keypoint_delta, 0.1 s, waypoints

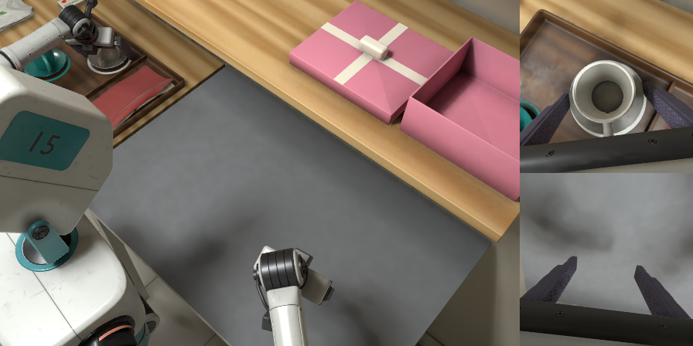R 78 990 420, 21 92 34, -85 0 52, 100. L -477 1115 1212, 4 88 47, 100 0 -9, 128. Camera 1140, -1 82 57, 100 1 0

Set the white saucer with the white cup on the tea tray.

R500500500 L498473485500500501500500502
